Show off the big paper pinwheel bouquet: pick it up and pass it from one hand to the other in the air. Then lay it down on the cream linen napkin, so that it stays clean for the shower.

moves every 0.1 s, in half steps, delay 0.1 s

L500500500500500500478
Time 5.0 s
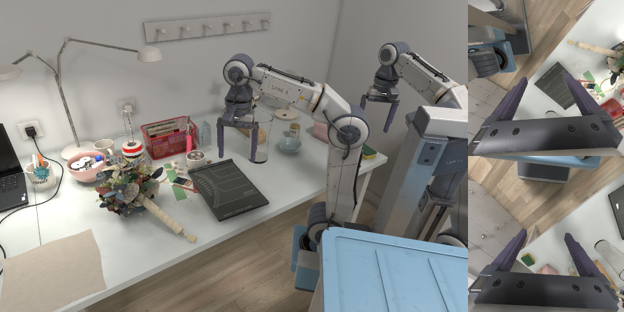C534 R620623476500600500402500522080e649591417 L504621427500600500402500522080e570586411

L493508503501496503500
L481520507502488504500
L465536513503480507500
L453548517502472508500
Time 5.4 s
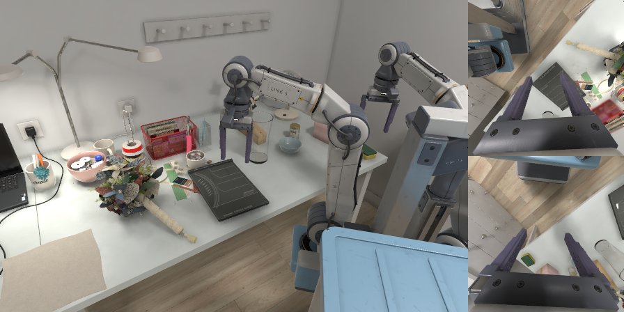C534 R620623476500600500402500522080e649591417 L501624428498600501401498515058e570586411

L442558519501466513500
L436564520503462514500
L432566520503460517500
L430566519503460517500
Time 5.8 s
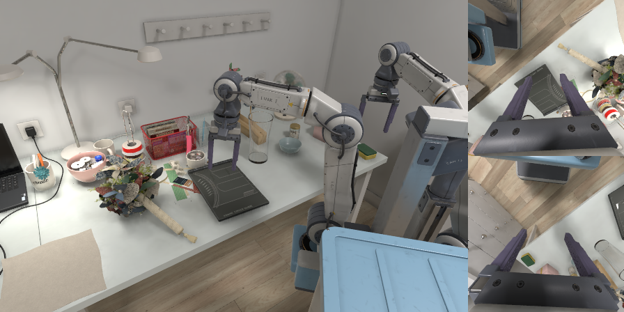C534 R620623476500600500402500522080e649591417 L492634431491600501401491496058e567586412

L430564519503460517500
L433562518505458515500
L434562516505458515500
L436560513506458516500
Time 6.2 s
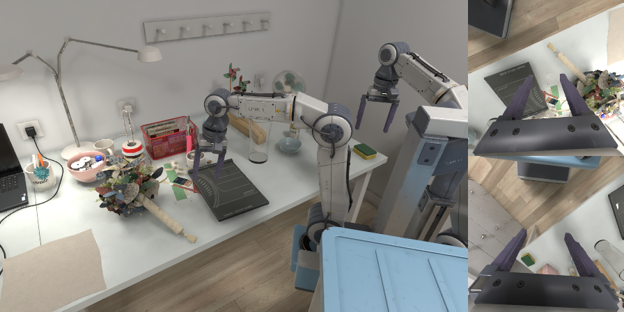C534 R620623476500600500402500522080e649591417 L479646434481598499406482470058e562586413

L437558511505460518500
L437556511505460515500
L440554511505460515500
L441552509505458515500
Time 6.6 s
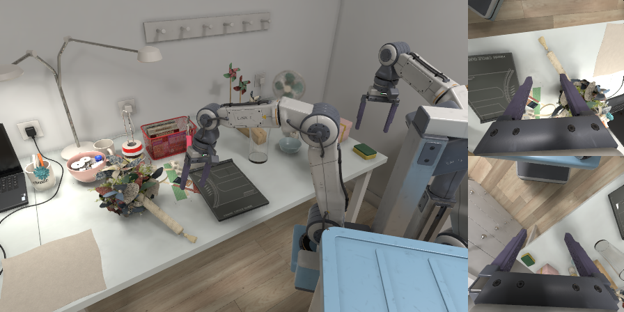C534 R620623476500600500402500522080e649591417 L466658437472596495421474444058e553588417

L444550509505458515500
L445548507505458515500
L449546505505460515500
L455542504505462515500
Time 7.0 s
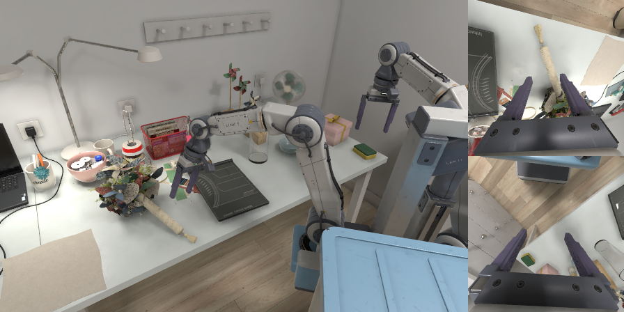C534 R620623476500600500402500522080e649591417 L457666438466593490439470427058e547590419

L462536504504468512500
L469528504505474511500
L479520503503482507500
hold
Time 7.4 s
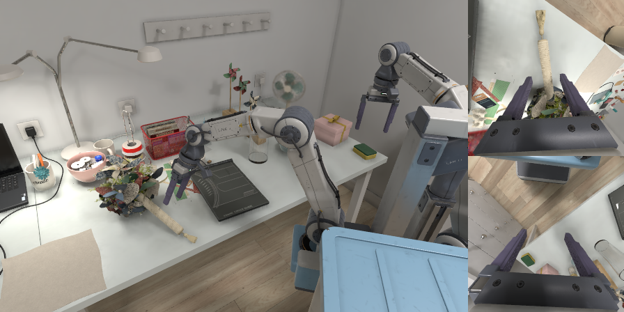C534 R620623476500600500402500522080e649591417 L450673439461591485458468415058e540593423

hold
hold
L496502499
L482512502
L461524508499500502500
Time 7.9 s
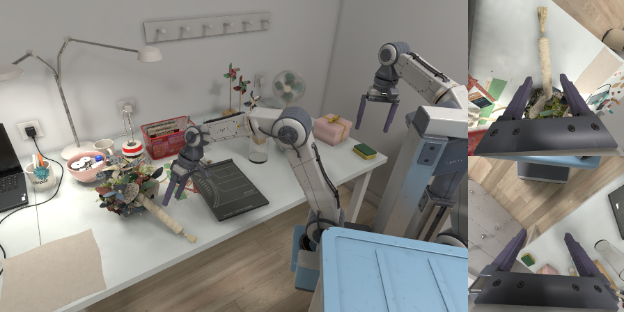C534 R620623476500600500402500522080e649591417 L449673439461591485459468415058e539593423

L443540513
L431550514
L430560512
L438562507
